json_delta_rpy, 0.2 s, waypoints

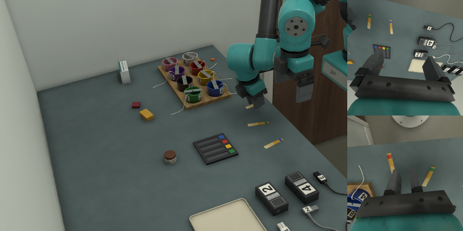R 528 -61 843, -26 -3 -96, -11 99 0, 23. L 554 182 1048, 0 0 -100, 0 100 0, 94. Camera 1116 1032 1712, -22 -78 -59, -94 34 -10

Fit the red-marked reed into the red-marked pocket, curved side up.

{"right": {"position": {"x": -16.4, "y": -15.1, "z": -3.0}, "rotation": {"roll": 0.0, "pitch": 0.0, "yaw": -0.9}}, "left": {"position": {"x": 0.0, "y": -0.2, "z": 0.1}}}
